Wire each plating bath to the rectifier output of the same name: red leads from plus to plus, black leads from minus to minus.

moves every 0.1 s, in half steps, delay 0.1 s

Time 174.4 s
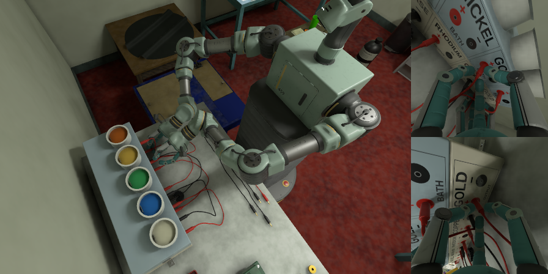C561 R445736367430546445554584503021t500482646i516509647m484509647e490677462 L458714344424549457458413476021t500518647i516491647m484491647e544666316

Ri499500500 Lm501500500
hold
Rm501499499
hold
R504494500 L508494501
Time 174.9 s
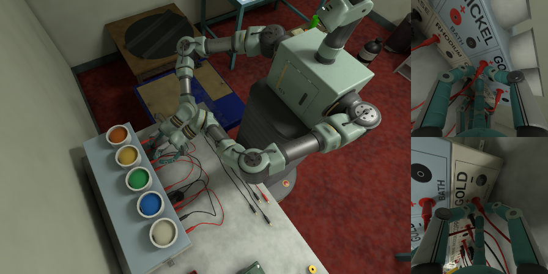C561 R446736368430546445554584503020t500482646i516509647m484509647e490677463 L459714345424549457458413476020t500518647i516491647m484491647e544666316

R515486508e498490502 L527480513
R531474515 L550464525
R552458526 L574448538e499480494
R567444533500502500500 L592440544
R578434538502510498500 L596450528
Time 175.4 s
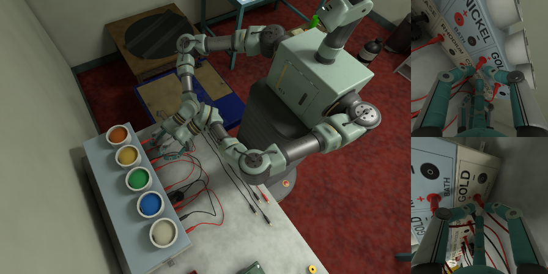C561 R450733370430547445554584503020t500482646i516509647m485509646e490675465 L465709348424549457458413475020t500518647i516491647m485491647e544665315

R580432541502520496500 L594466504
R575438536505532492500 L589484473500496500500
R563448529505540488500 L589498453500490500500
R552462522507544489500 L591506439504478498500
R542472519507546489500 L594512431506464497500e516496465
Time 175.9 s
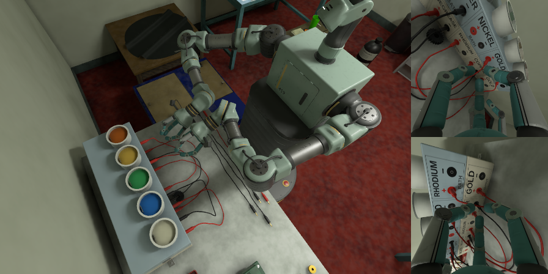C561 R462722377425550458557582495020t500482646i516509647m485509646e491674469 L482704347425549455459413475020t500518647i516491647m485491647e546664309

R538482520507546489500e491528433 L599514422508454497500e504440480
R538486524507546489500 L604516414508448497500e491382493
R537488526507546489500 L607516405508446497500
R537492528507546489500 L609518399508442497500
R539496528507546489500e497518433 L609522397510442497500
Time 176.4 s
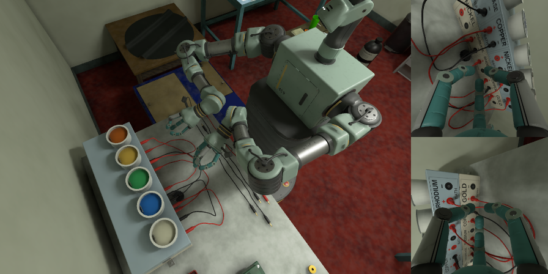C561 R469719383420558483560577481020t500482646i516509647m485509646e490679458 L500708333440553439466415459020t500518647i516491647m485491647e547653304

R539498526507546489500e485482428 L609526401510442497500
R540498524507544491500e471430416 L602526410510442497500
R537500526507544491500e465392410 L597528420510442497500
R535500530509546491500e468376408 L588526429510444497500
R534502536509548489500e479382411 L583528436511444495500
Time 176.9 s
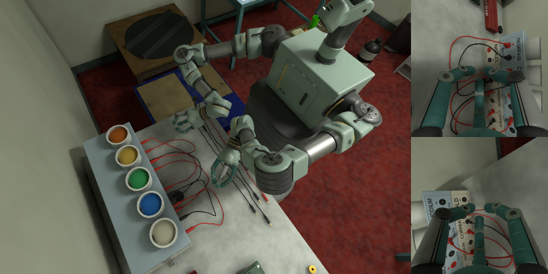C561 R476720388423564507559574468020t500482646i516509647m485509646e487674445 L520713315466558426483419444020t500518647i516491647m485491647e549641301

R534504538507550489500e488396422 L576528444510446497500
R532506536507550489500e498414427 L572528447510446497500
R531506531507548489500e503430436 L568528451510446497500
R527508527507548489500e504444446 L563526452510444497500
R526508525507546487500 L557524454510444497500
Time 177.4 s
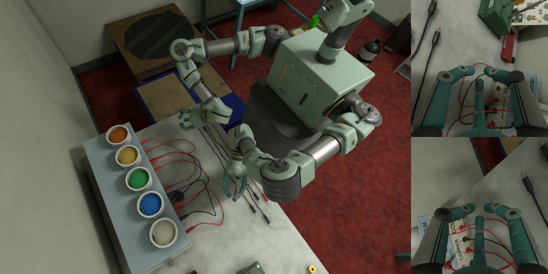C561 R482722395434568533552573454020t500482646i516509647m485509646e484654429 L534719304494564423502423436020t500518647i516491647m485491647e553640296

R522510520505546486500 L549522457510446497500
R518510518505546486500 L542520462510446497500e531516457
R513510513505546488500 L534518467510446497500e528520463
R506512515505546488500 L527518471510446497500
R501516514505542490500 L521520474510450497500
